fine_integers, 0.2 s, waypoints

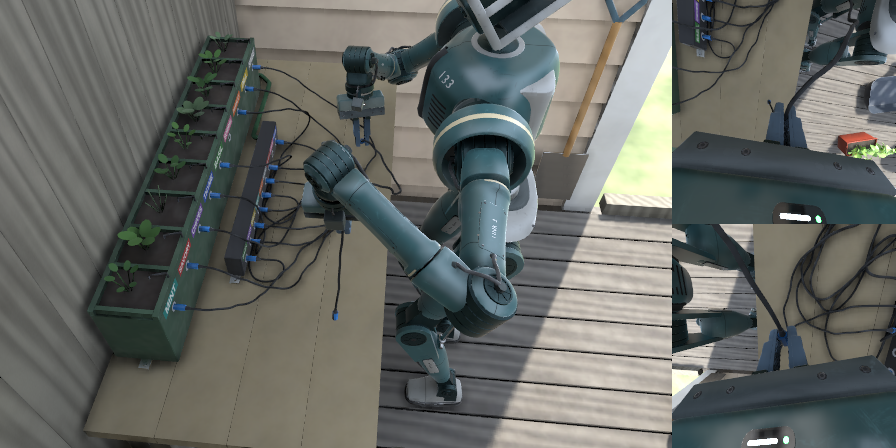R 293 -86 968, -9 26 -96, 97 26 -2, 12. L 291 350 1146, -7 -26 -96, -100 3 7, 4. Base. Camera 213 1029 1961, 9 -64 -76, -99 -12 -1
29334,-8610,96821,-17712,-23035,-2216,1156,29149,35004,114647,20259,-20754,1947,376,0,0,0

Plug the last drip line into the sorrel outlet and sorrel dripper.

29332,-8608,96827,-17710,-23032,-2218,0,29146,35003,114655,20260,-20752,1947,0,-9,0,0
